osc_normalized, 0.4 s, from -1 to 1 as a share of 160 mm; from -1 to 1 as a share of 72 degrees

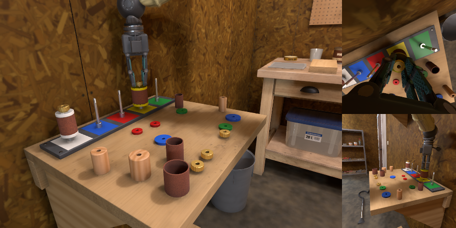R 888 -505 997, 0 0 -100, -91 -41 0, 25. Base. Camera 631 208 1165, 19 -91 -37, -98 -19 -4

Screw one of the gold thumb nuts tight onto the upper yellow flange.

[-0.011, 0.003, -0.002, 0.004, -0.001, -0.660, 0.71, 0.000, 0.000, 0.000]
